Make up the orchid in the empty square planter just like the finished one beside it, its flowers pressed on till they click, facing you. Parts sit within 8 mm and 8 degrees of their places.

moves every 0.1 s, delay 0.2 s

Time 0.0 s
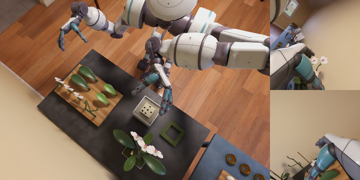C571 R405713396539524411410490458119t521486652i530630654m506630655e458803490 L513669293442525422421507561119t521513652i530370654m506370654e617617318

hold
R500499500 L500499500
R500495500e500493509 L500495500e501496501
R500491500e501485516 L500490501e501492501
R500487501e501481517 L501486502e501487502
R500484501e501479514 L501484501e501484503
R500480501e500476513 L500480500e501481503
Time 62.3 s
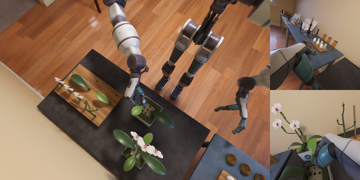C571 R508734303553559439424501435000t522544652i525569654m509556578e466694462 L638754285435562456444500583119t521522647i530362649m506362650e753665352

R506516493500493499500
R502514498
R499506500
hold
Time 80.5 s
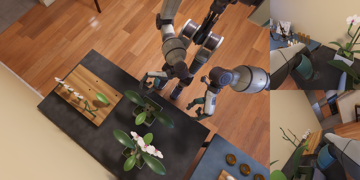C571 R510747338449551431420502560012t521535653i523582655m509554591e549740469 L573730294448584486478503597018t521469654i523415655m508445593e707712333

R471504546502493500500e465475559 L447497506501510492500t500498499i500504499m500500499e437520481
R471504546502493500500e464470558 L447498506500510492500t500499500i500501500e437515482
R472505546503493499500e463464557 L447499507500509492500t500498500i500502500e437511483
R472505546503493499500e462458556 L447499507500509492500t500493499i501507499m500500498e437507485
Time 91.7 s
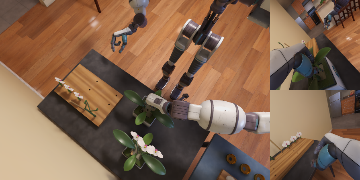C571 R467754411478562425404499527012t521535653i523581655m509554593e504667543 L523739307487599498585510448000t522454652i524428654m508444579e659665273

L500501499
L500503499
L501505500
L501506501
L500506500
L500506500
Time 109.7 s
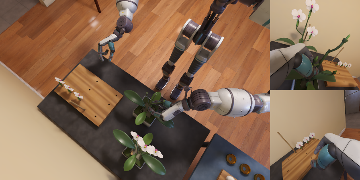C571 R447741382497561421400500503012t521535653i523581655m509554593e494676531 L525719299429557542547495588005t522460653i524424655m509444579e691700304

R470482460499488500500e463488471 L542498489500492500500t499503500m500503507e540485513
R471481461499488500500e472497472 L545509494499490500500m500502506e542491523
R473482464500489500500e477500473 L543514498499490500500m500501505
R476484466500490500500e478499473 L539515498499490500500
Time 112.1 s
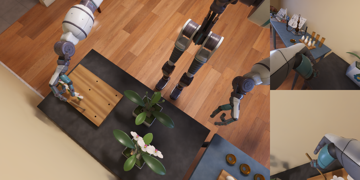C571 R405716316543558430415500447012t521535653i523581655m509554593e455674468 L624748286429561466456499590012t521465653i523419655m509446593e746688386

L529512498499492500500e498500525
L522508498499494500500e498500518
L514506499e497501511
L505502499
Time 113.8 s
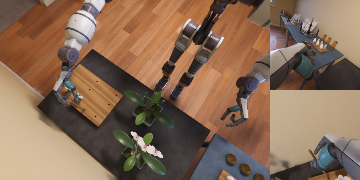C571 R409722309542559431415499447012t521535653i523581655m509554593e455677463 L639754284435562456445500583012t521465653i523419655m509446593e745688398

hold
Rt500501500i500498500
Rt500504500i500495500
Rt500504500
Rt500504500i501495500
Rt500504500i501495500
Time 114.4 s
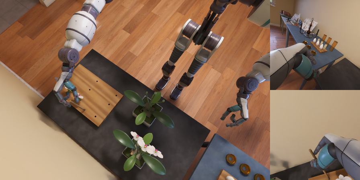C571 R409722309542559431415499447008t521538653i523578655m509554593e455677463 L639754284434562456445500583012t521465653i523419655m509446593e745688398

Ri501495500
Rt500504500i500495500
Rt500504500i500495500
Rt500504500i501495500
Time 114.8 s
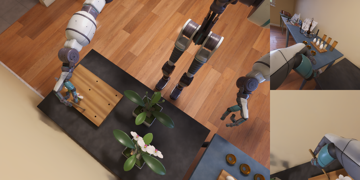C571 R409722309542559431415499447001t521542653i524572655m509555593e455677463 L639754284434562456445500583012t521465653i523419655m509446593e745688398

Rt500502499i500497499
Rt500505498i501494497m500500497
Rt501509497i502491496m500499496
Ri501492497m500500496
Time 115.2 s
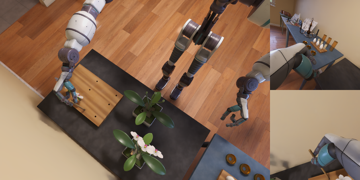C571 R409722309542559431415499447000t521543653i524570655m509555593e455677463 L639754284434562456445500583012t521465653i523419655m509446593e745688398

Rm500500496
Rm500500496
Rm500500496
hold
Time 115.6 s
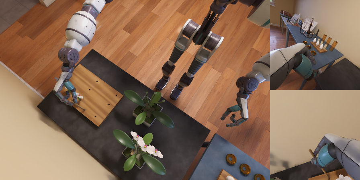C571 R409722309542559431415500447000t522544653i524569654m509554587e455677463 L639754284434562456445500583012t521465653i523419655m509446593e745688398

R500499500m500500496
R500491500
R500481500m500500496
R502470500
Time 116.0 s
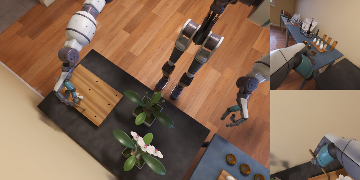C571 R409721309542559431415500447000t522544653i524569654m509554582e455677463 L639754284435562456445500583012t521465653i523419655m509446593e745688398

R507465499500499500500m500501498
R523468499
R539474498
R548479498
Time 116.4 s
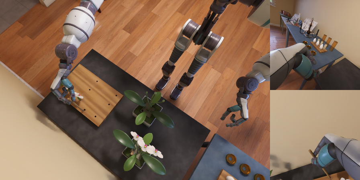C571 R412708308543559431415499447000t521544653i524569654m509555579e453671466 L639754284434562456445500583012t521465653i523419655m509446593e745688398

R550480498499500499500
R551481498
R551482498e504505506
R551481497
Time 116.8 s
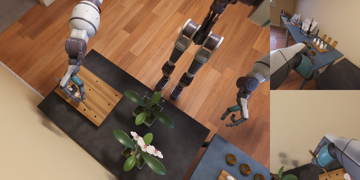C571 R432699307543558431415499447000t521544653i524569654m509555579e454672472 L639754284434562456445500583012t521465653i523419655m509446593e745688398

R551481497
R551482498
R550481498499499500500
R550481497
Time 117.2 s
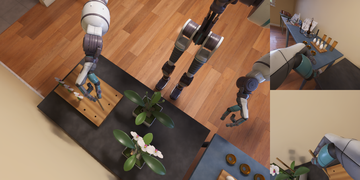C571 R455691306543558430415499447000t521544653i524569654m509555579e457676471 L639754284434562456445500583012t521465653i523419655m509446593e745688398

R551482497e504513487
R551482497e504513484
R550481498e505515480
R550481498499499499500e506516477
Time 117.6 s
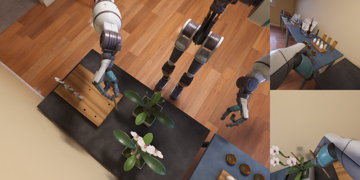C571 R477683305543557430415499447000t521544653i524569654m509555579e459683466 L639754284435562456445500583012t521465653i523419655m509446593e745688398

R549483497e506515474
R543484497e506513473
R536487498e506511475
R525499498e506510485
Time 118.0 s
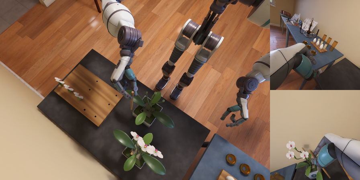C571 R498675304544556430415499447000t521544653i524569654m509555579e462689455 L639754284435562456445500583012t521465653i523419655m509446593e745688398

R514507499
R505506500
hold
hold
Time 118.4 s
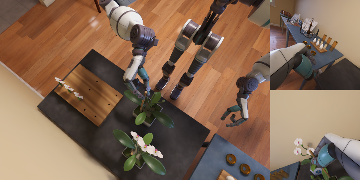C571 R508675303544556430416499446000t521544653i524569654m509555579e464693451 L639754284434562456445500583012t521465653i523419655m509446593e745688398

hold
R501506498502500498500
R501512497504501497500
R500518498503501497500
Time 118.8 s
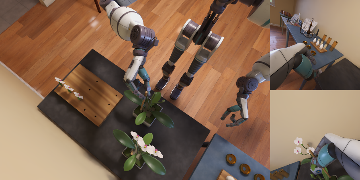C571 R508675303544556430416499446000t521544653i524569654m509555579e464693451 L639754284434562456445500583012t521465653i523419655m509446593e745688398

R499521499502500498500t502509498
R500521500
R500519500e504505507
R500516500e503504507
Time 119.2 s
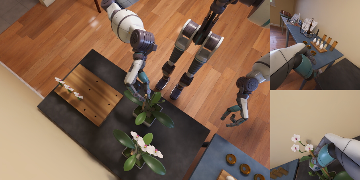C571 R508683302546557432415505447000t521544653i524569654m509555579e466696452 L639754284435562456445500583012t521465653i523419655m509446593e745688398

R499511500e503503505
R500506500e502502503
Re501501501
hold
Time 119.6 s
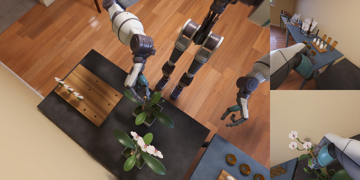C571 R508689302546557432415505447000t521544653i524569655m509555579e468697455 L639754284434562456445500583012t521465653i523419655m509446593e745688398

hold
R500501500
R500503500
R500505500
R500505501
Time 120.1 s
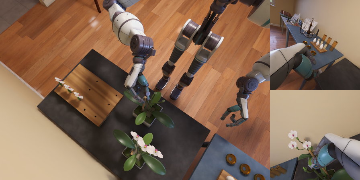C571 R508690302546557432415505447000t521544653i524569655m509555579e468698455 L639754284434562456445500583012t521465653i523419655m509446593e745688398

R500505501
R500505500
R500506499
R500506500
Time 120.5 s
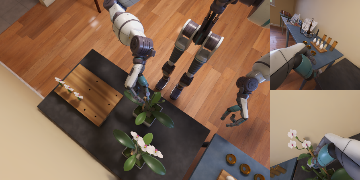C571 R508692303546557432415505447000t521544653i524569655m509555579e469699456 L639754284434562456445500583012t521465653i523419655m509446593e745688398

R500506500
R500505500
R500505500
R500505500
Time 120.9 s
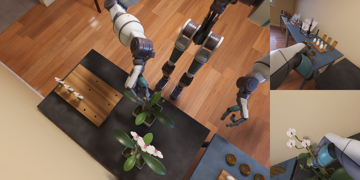C571 R508695302546557432416505447000t521544653i524569655m509555579e470700456 L639754284434562456445500583012t521465653i523419655m509446593e745688398

R500506500
R500505500e500500502
R500505500e500500502
R500505500e501501502
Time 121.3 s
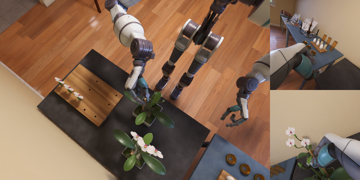C571 R508697302546557432416505447000t521544653i524569655m509555579e470700457 L639754284434562456445500583012t521465653i523419655m509446593e745688398

R500506500e502502502
R500505500e502502502
R500505500e501502502
R500505500e501502501
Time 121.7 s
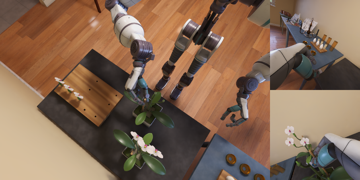C571 R508699302546557432416505447000t521544653i524569655m509555579e471701458 L639754284434562456445500583012t521465653i523419655m509446593e745688398

R500506500e502502502
R500505500e502501502
R500505500e502501502
R500506500e502502501
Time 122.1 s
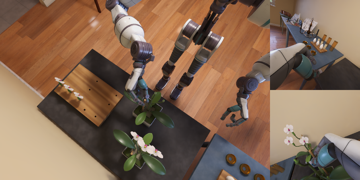C571 R508701302546557432416505447000t521544653i524569655m509555579e471701459 L639754284434561456445500583012t521465653i523419655m509446593e745688398

R500505500t503509497i501493498e502502501
R500505500e501502501
R500504500e501501501
Re501501501
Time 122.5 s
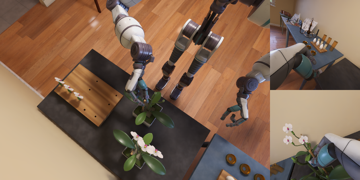C571 R508704302546557432416505447000t522545653i524570655m509555579e472702459 L639754284434562456445500583012t521465653i523419655m509446593e745688398

hold
hold
hold
Rt501504499i501496499
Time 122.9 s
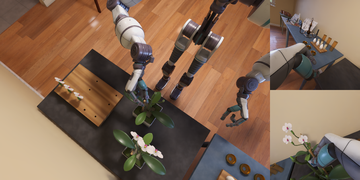C571 R508704303546557432416505447000t522545653i524570655m509555579e472702460 L639754284434562456445500583012t521465653i523419655m509446593e745688398

Rt500501500i500499500
Rt500499500i500501500
hold
Rt500499500i500501500
Rt500499500
Rt500495500i499505500m500500501
Rt500491500i499509499m500499506
Rt500493500m500499505
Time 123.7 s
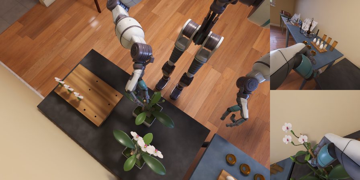C571 R508705303546557432416505447001t522542653i524572655m509555579e472702460 L639754284434562456445500583012t521465653i523419655m509446593e745688398

Ri499505500m500499509
hold
Rm500500506
hold
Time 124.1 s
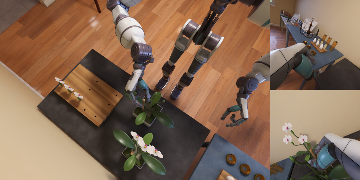C571 R508705302546557432416505447012t522535653i523581655m509554589e472702460 L639754284434562456445500583012t521465653i523419655m509446593e745688398

Rm500501503
hold
hold
R497496505
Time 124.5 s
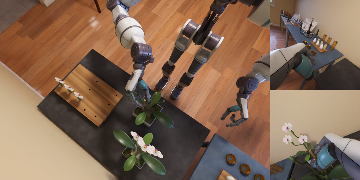C571 R508705302546557432416505447013t522535653i523581655m509555593e472702460 L639754284434562456445500583012t521465653i523419655m509446593e745688398

R492489513
R484487521499502500500e490483523
R477490527499505499500e492482532
R470501526498509499500e500490535
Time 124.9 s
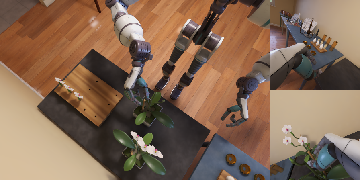C571 R504701307545557431415505448013t522535653i523581655m509555593e470698465 L639754284434562456445500583012t521465653i523419655m509446593e745688398

R464519520497512499500
R462533515497514498500
R461535513496515499500
R461536513496517499500e529522520
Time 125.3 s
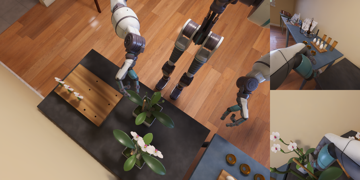C571 R489707317535554423408505462013t522535653i523581655m509555593e473698479 L639754285434562456445500583012t521465653i523419655m509446593e745688398

R461536513496518499500
R461536514495518500500
R462537514495518500500e542533507
R462537513495519500500e543533501
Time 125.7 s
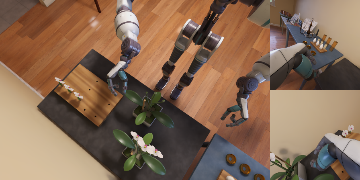C571 R472721322516548414401504484013t522535653i523581655m509555593e486708487 L639754284434562456445500583012t521465653i523419655m509446593e745688398

R462537512496519501500e545533495
R462536512496519501500e546533490
R462537513495520501500e546532485
R462538513495520501500e545531480
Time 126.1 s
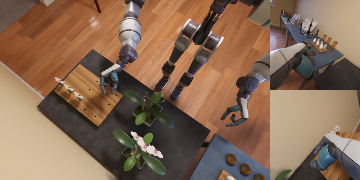C571 R454736328493542410401503510013t522535653i523581655m509555593e503720486 L639754284434562456445500583012t521465653i523419655m509446593e745688398

R462536512496519502500e542528474
R463538512496518502500e538524471
R463537511496518502500e533521467
R463536511497517502500e537521459
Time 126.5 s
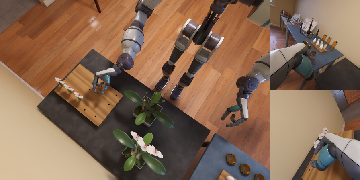C571 R436751334468536412406503535013t522535653i523581655m509555593e520731477 L639754284434562456445500583012t521465653i523419655m509446593e745688398

R463536511497516502500e541521452
R466532508497515502500e533516450
R471530504498513502500
R475519496499509502500
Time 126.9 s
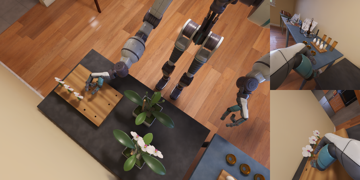C571 R420765339449530420416502555013t522535653i523581655m509555593e534738460 L639754284435562456445500583012t521465653i523419655m509446593e745688398

R481511489499505501500
R488504489500503500500
R496501494
hold
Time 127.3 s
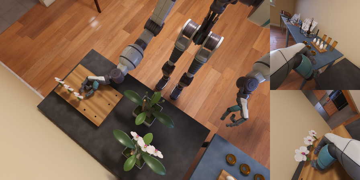C571 R410771336441528424421502562013t522535653i523581655m509555593e532739448 L639754284435562456445500583012t521465653i523419655m509446593e745688398

hold
hold
R495500493
R490500487
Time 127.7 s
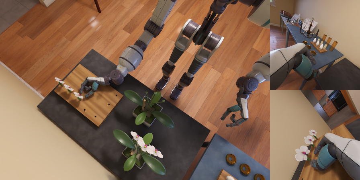C571 R411770336441528424422501562013t522535653i523581655m509555593e533739448 L639754284434562456445500583012t521465653i523419655m509446593e745688398

R488499484
R489500485500500499500
R491500488
R493500492e491497492
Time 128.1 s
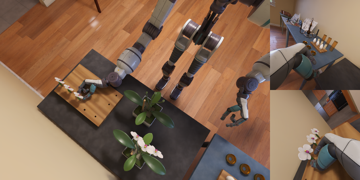C571 R406770330441528424422502562013t522535653i523581655m509555593e529738441 L639754284435562456445500583012t521465653i523419655m509446593e745688398

R497500496
hold
hold
hold
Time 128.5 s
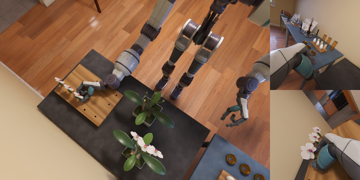C571 R404770328441529424422502562013t522535653i523581655m509555593e527737438 L639754284435562456445500583012t521465653i523419655m509446593e745688398

Rt499503500i500497500
Rt500504500i501495500
Ri501495500
Rt500503500i501495500
Rt499503500i500495500
Rt499503500i500495500
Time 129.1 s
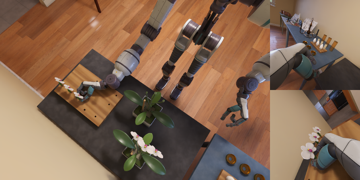C571 R404770328441529424422502562007t522538653i524576655m509555593e527737439 L639754284434562456445500583012t521465653i523419655m509446593e745688398

Rt500503500i500495500
Rt500504500i500499500
Rt500499500i500498499
Rt501505498i501492497m500500498
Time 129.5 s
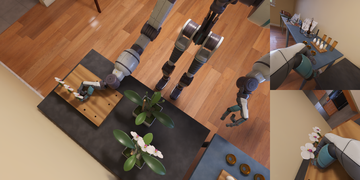C571 R404770328441529424422502562002t521541653i524572656m509555593e527737439 L639754284434562456445500583012t521465653i523419655m509446593e745688398

Rt501511496i502486495m500499496
Rt502515495i503483494
Rm500500496
Rm500500496
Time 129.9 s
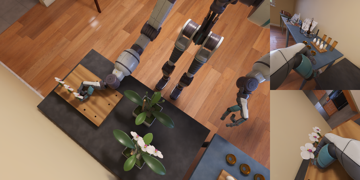C571 R404770328441529424422502562000t521543652i524571655m509554590e527737439 L639754284435562456445500583012t521465653i523419655m509446593e745688398

Rm500500496
Rm500500496
Rm500500496
R500498499
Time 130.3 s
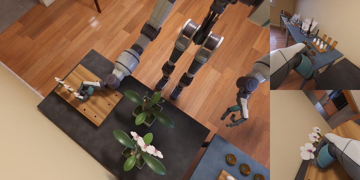C571 R404770328441529424422502562000t521543652i524570655m509554585e527737439 L639754284434562456445500583012t521465653i523419655m509446593e745688398

R500494499m500500496
R500491499
R501490500
R500492500m500501499
